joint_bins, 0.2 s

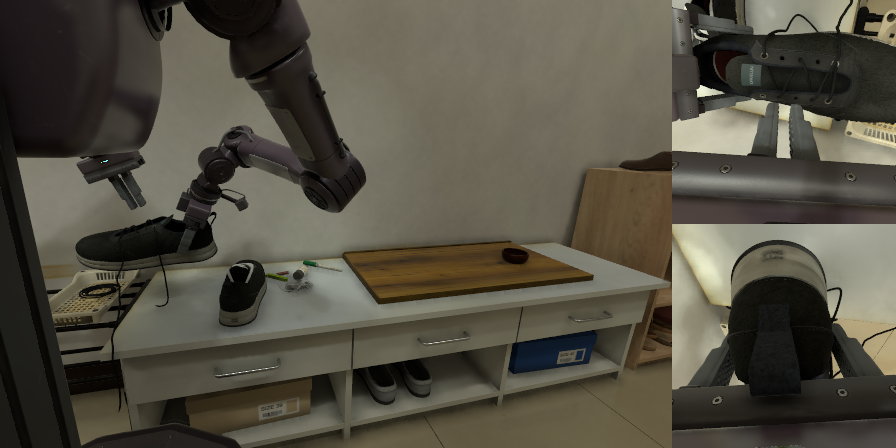R joints 26 31 -34 99 -74 -35 21, 489 -74 568, 24 42 -88, -97 0 -26, 81. L joints 81 34 -87 101 -68 -7 150, 493 24 661, 13 -34 -93, 9 94 -33, 10. Torso joints 471. Base. Camera -331 -235 808, 93 -25 -25, -25 -97 2

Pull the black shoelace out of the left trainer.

128 128 128 128 128 128 128 166 128 126 127 123 128 133 118 23 128 128 128 128
